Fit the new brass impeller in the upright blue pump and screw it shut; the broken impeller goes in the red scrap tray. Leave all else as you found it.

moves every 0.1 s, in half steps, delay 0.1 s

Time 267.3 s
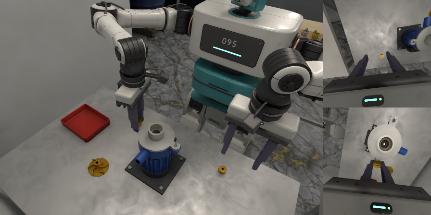C544 R483629363500600500473500404027e452568431 L554615322500600500417500555070e628559315

R504500500500390500500
R504500500500390500500
R504500500500390500500
R506500501500390500500
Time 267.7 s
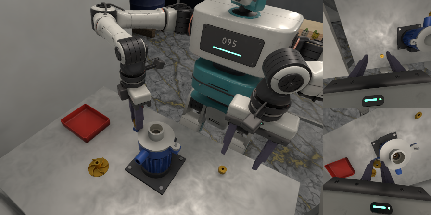C544 R483629363500600500554500416027e452569431 L554615322500600500417500555070e628559315

R505500503500390500500
R505500503501390498500
R503500502500398500512
R503500502500436500500
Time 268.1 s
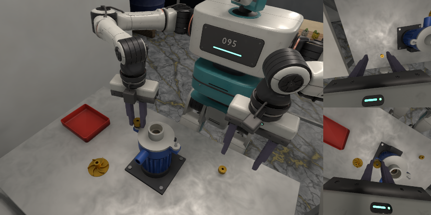C544 R483629363500600500599500483027e452571430 L554615322500600500417500555070e628559315

R502500504501478498500
hold
R500500500500508500500
R500500500500546500500e501488503
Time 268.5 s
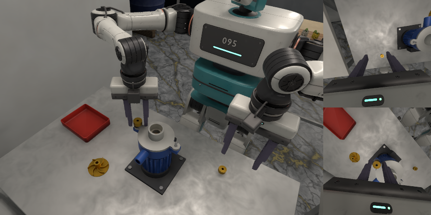C544 R484629363500600500600500501039e452572431 L554615322500600500417500555070e628559315

R500500500500588500500
R500498500500606500500
R500500500500610500500
R500500500500610500500
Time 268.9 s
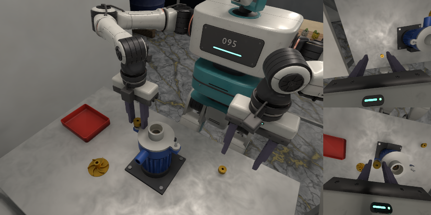C544 R484629363500600500580500440039e452570431 L554615322500600500417500555070e628559315

R500500500500610500500
R500500500500610500500
R500500500500608500500e501486503
R500500500500608500500
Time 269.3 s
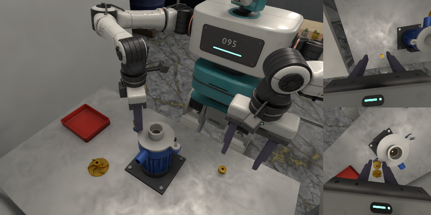C544 R484629363500600500509500400039e452569431 L554615322500600500417500555070e628559315

R500500500500610500500
R500500500501610498500
R500500500500610500500
R500500500500610500500
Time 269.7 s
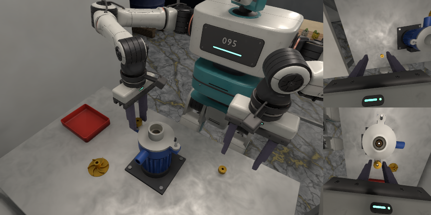C544 R484629363500600500432500427039e452567431 L554615322500600500417500555070e628559315

R500500500500608500500e501490503
R500500500500608500500
R500500500500610500500
R500500500500610500500
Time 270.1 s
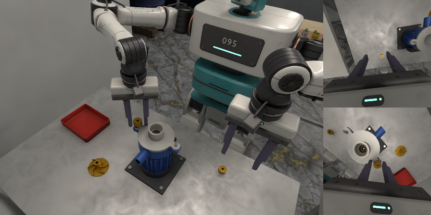C544 R484629363500600500400500502039e452565431 L554615322500600500417500555070e628559315

R500500500500608500500e503482502
R500500500500608500500
R501498498500610500500
R500500500500610500500
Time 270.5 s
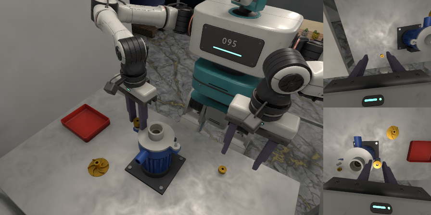C544 R484629363500600500434500575039e453562432 L554615322500600500417500555070e628559315

R500500500500610500500
R500500500500610500500
R500500500500608500500
R500500500502608501500
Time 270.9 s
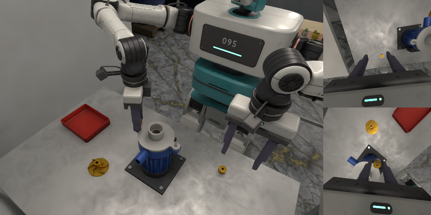C544 R484629363500600499512501599039e453561432 L554615322500600500417500555070e628559315

R500500500501602498461e506482499
R500500500500570500500
R499500502500532500500
R500500500500510500500
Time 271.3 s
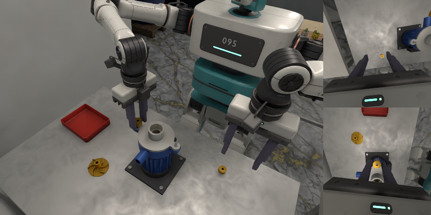C544 R483629363499600500568501573028e454558432 L554615322500600500417500555070e628559315

hold
hold
hold
hold
R501500503500454500500
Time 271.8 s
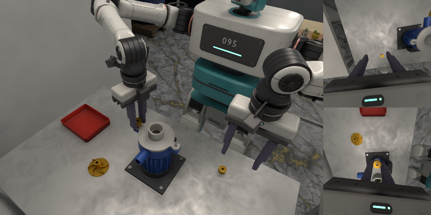C544 R484629363500600500570500572027e454557432 L554615322500600500417500555070e628559315

R501500503500406500500
R501500503500390500500
R501500503500390500500
R502500501500390500500
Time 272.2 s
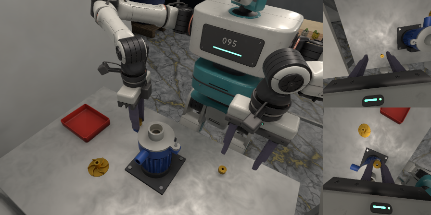C544 R484629363500600500522500598027e453560432 L554615322500600500417500555070e628559315

R500500500500388500500
R500500500500388500500
R500500500500390500500e499508497
R500500500500392500500
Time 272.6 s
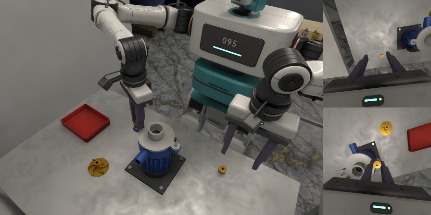C544 R484629363500600500441500581027e453563432 L554615322500600500417500555070e628559315

R500500500500390500500
R501500498500390500500
R503500499500390500500e499502502
R503500499500390500500
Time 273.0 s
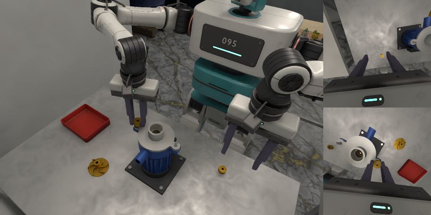C544 R483629363500600500401500511027e452565431 L554615322500600500417500555070e628559315

R503500499500390500500
R503500499498390499500
R503500499498390499500
R503500499500390500500
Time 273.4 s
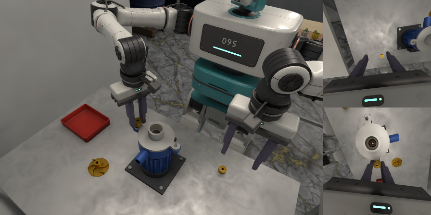C544 R483629363500600500426500433027e452567431 L554615322500600500417500555070e628559315

R504500500500392500500
R504500500498392499500e499502502
R504500500500390500500
R504500500500390500500
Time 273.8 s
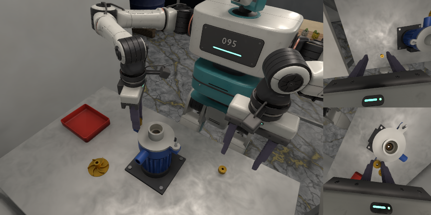C544 R483629363500600500499500400027e452568431 L553615322500600500417500555070e628559315

R504500500501390498500
R503500502501390498500
R503500502501390498500
R503500502501390498500
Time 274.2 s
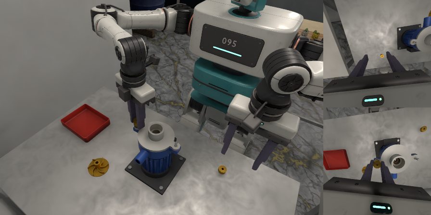C544 R483629363500600500574500432027e452570431 L554615322500600500417500555070e628559315

R503500502500398500512e499502502
R503500502500436500500
R502500504501478498500
hold
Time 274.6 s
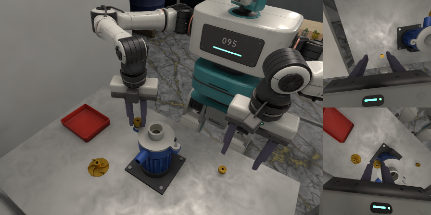C544 R484629363500600500600500495037e452571431 L554615322500600500417500555070e628559315

R500500500500508500500
R500500500500544500500
R500500500500580500500
R500500500500598500500
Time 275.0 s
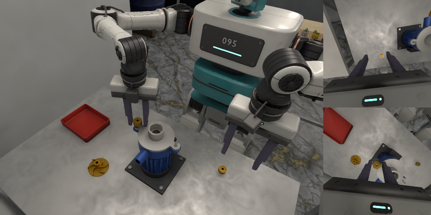C544 R484629363500600500598500482039e452571431 L554615322500600500417500555070e628559315

R500500500500602500500
R500500500500602500500e501486503
R500500500500600500500
R500500500500600500500
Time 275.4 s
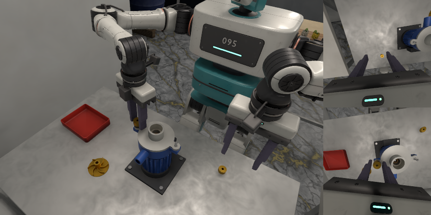C544 R484629363500600500559500419039e452570431 L554615322500600500417500555070e628559315

R500500500501602498500
R500500500501602498500
R500500500500602500500
R500500500500600500500
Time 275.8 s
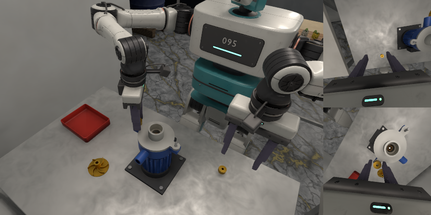C544 R484629363500600500485500401039e452568431 L554615322500600500417500555070e628559315

R500500500500600500500e502488501
R500500500500602500500
R501500498500602500500
R500500500500602500500
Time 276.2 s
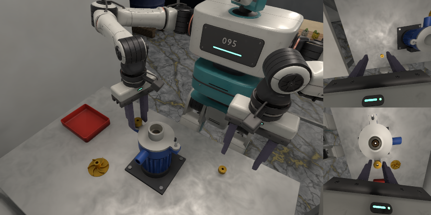C544 R484629363500600500420500440039e452566431 L554615322500600500417500555070e628559315

R500500500500600500500
R500500500500600500500e503488499
R500500500500602500500
R500500500500602500500
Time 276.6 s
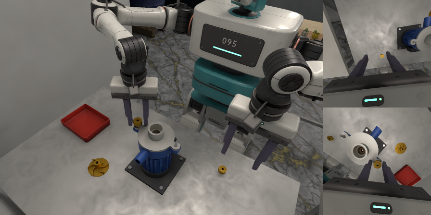C544 R484629363500600500401500513039e452565432 L554615322500600500417500555070e628559315

R500500500500602500500
R500498500500600500500
R500500500500600500500e503482502
R500500500500602500500
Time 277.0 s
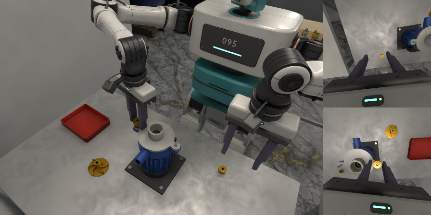C544 R484629363500600500438500579039e453563432 L554615322500600500417500555070e628559315

R500500500500596500461
R500500500500564500500
R500500500502530501500
hold
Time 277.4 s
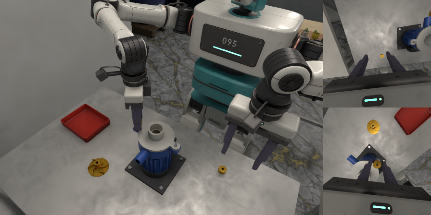C544 R484629363500600499499501600039e453560432 L554615322500600500417500555070e628559315

hold
hold
hold
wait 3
R499502502
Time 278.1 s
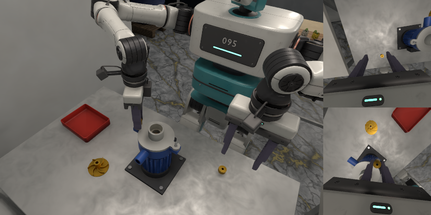C544 R484629363500600500503500600027e453560432 L554615322500600500417500555070e628559315

hold
hold
R499502502500458500500
R499502502500414500500
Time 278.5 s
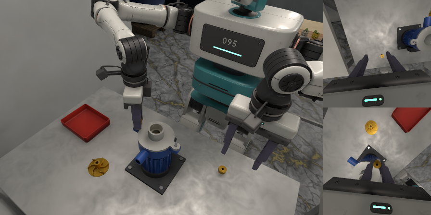C544 R484629363500600500503500600027e453560432 L554615322500600500417500555070e628559315

R499502502500398500500
R499502502500396500500
R499502502500396500500
R500502500500398500500
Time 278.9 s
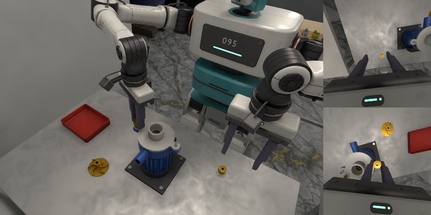C544 R484629363500600500437500578027e453563432 L554615322500600500417500555070e628559315

R500502500500398500500e500502500
R500502500500396500500
R500502500500396500500
R501502498500398500500
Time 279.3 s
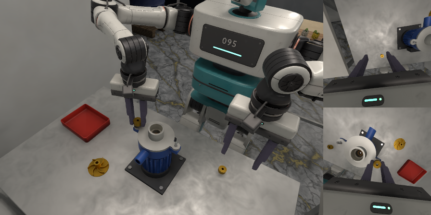C544 R483629363500600500401500510027e452564432 L554615322500600500417500555070e628559315

R501502498500398500500
R503502499500398500500
R503502499500396500500
R503502499500396500500
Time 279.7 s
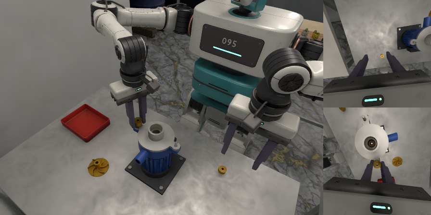C544 R483629363500600500422500437027e452567432 L554615322500600500417500555070e628559315

R504502500500398500500e500500500
R504502500500396500500
R504500500500394500500
R503500502500392500500
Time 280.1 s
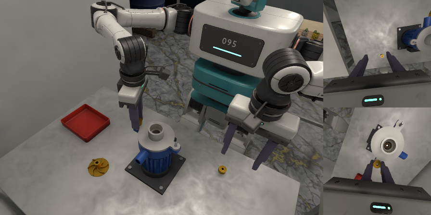C544 R483629363500600500490500401027e452568431 L554615322500600500417500555070e628559315

R503498502500390500500
R505496503500390500500
R505496503500390500500
R503496502500390500500e500500500
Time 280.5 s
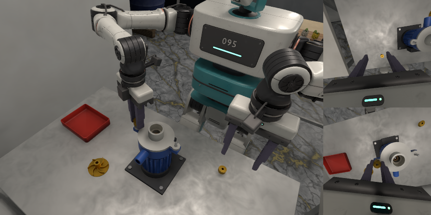C544 R483629363500600500566500425027e452570431 L554615322500600500417500555070e628559315

R502496504501390498500
R502494504503398499500
R502496504502436501500
hold
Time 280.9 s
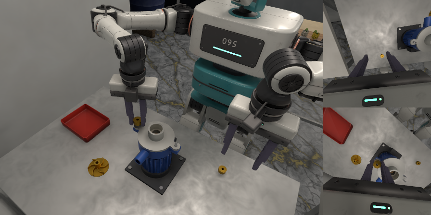C544 R483628363500600500600500497027e452571431 L554615322500600500417500555070e628559315

hold
R502498504501500498500
hold
hold
